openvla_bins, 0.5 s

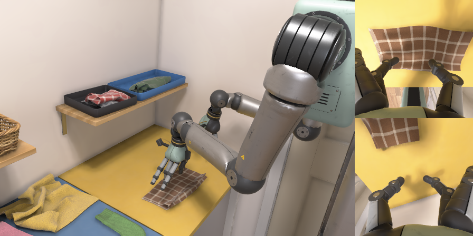R 115 115 1337, -23 82 52, -73 -50 47, 41, tips 0 -30 145, 23 103 129, 0 28 146, -23 103 129. L -11 223 1168, -12 89 44, 59 -29 75, 65, tips 0 42 145, 23 -103 129, 0 -40 147, -23 -103 129. Base. Camera 1549, 8 -91 -41

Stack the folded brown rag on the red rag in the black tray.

121 121 135 128 128 128 82 128 128 128 128 128 128 128 128 128 128 128 128 128 132 140 129 117 123 131 128 128 128 128 128 128 128 128 128 128 128 128 128 128 128
